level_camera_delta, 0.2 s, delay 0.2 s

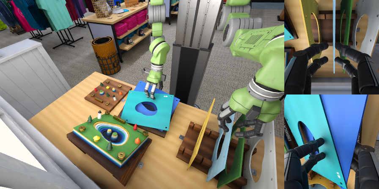R 11 514 492, -17 95 -28, 53 33 78, 23, tips 18 -22 143, 18 17 142, -18 20 143, -18 -22 142. L 244 373 202, -1 100 1, 82 1 -57, 13, tips 18 15 146, 18 -15 146, -18 -15 147, -18 15 146. Base. Camera 622, -7 71 70, 100 10 0

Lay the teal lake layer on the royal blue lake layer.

R505515511530500482526t500492505i500517506m500511504r500492506 L506516494500496499501t500500500i500499500m500500500r500500500 B500500500
